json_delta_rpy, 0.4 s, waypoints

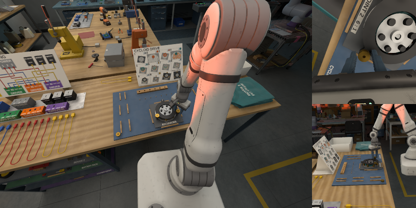R 418 -55 75, 0 0 -100, 74 67 0, 35. Base. Head -6 52. Camera -2 142 708, 61 -7 -79, -11 -99 0

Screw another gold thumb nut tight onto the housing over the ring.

{"arm": {"position": {"x": 0.3, "y": -0.1, "z": -0.4}, "rotation": {"roll": 0.0, "pitch": 0.0, "yaw": -0.2}, "grip": 0.01}, "base": {"forward": -0.1, "left": 0.0, "turn_left": 0.0}, "head": {"pan": -0.7, "tilt": -0.1}}
